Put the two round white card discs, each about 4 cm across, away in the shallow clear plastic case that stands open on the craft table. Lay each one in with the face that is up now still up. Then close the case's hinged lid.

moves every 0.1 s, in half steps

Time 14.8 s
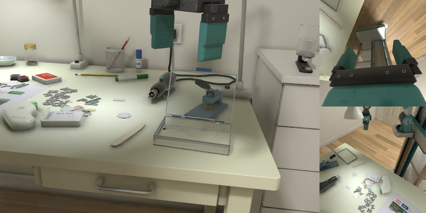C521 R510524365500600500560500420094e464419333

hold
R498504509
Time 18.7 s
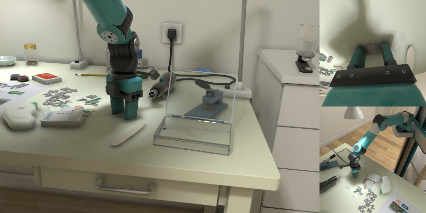C521 R478586451500600500573500432044e461485395

R500504500500500500497
hold
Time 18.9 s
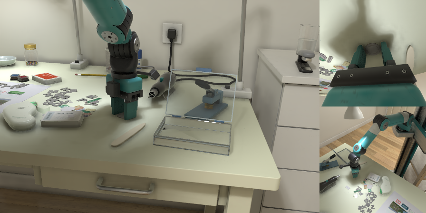C521 R478586451500600500573500432041e461485395

R500504500500500500497
hold
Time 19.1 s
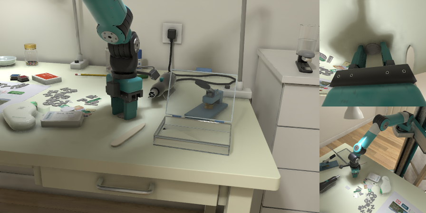C521 R478586452500600500573500432039e461485395

hold
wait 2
R500488498
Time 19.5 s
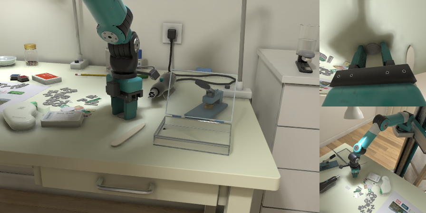C521 R478586451500600500573500432039e461485395

R503470497
R514442490
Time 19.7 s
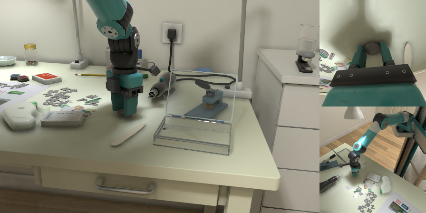C521 R479582451500600500573500432039e461482395

R528428478
R548440461500498500500
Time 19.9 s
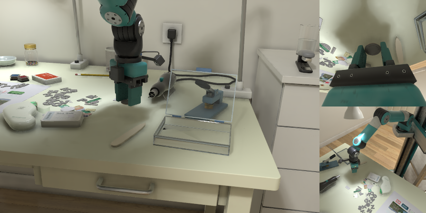C521 R483573448500600500573500432039e462475392

R568468443
R578486435
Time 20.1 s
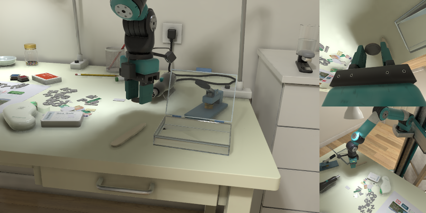C521 R491571441500600500574500432039e467469389

R579496436
R582500434
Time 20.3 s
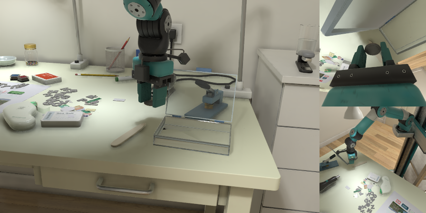C521 R500571434500600500574500432039e472467385

R580502434500498500500
R576508435
